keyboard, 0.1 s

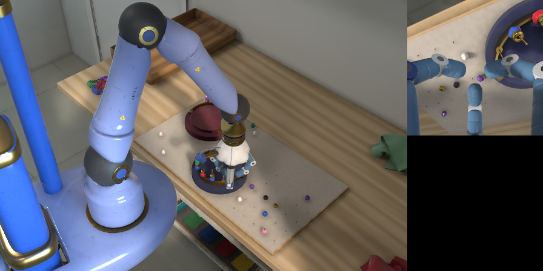R 65 1046 949, -1 100 0, 15 0 99, 24, tips 0 -20 132, 17 10 132, -18 10 132. Base. Camera 1141, -1 68 73, 100 1 0

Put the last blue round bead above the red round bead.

> d14 f7 s9 e4
